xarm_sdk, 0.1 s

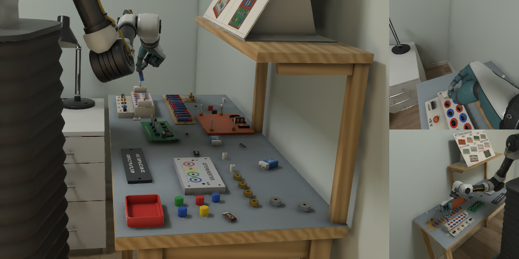R 490 -291 130, 22 45 -87, 90 -43 0, 2, tips 15 35 124, 16 58 125, 7 45 63, -10 41 57, -22 41 51. Base. Camera -1236 -644 474, 95 9 -31, 10 -99 4
arm.set_servo_cartesian([489.9, -291.5, 129.9, 179.8, -30.0, 64.4])
arm.set_gripper_position(16)
arm.move_thumb(14.7, 34.9, 124.3)
arm.move_index(16.1, 58.4, 125.2)
arm.move_middle(6.6, 45.0, 63.3)
arm.move_ring(-10.2, 41.5, 56.6)
arm.move_little(-21.6, 40.7, 51.3)
base.move(0.0, 0.0, 0.0)

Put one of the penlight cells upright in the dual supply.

arm.set_servo_cartesian([471.6, -284.1, 104.1, 180.0, -42.7, 56.7])
arm.set_gripper_position(0)
arm.move_thumb(15.8, 47.1, 120.5)
arm.move_index(17.8, 47.3, 121.3)
arm.move_ring(-10.4, 41.5, 56.6)
arm.move_little(-21.5, 41.3, 50.6)
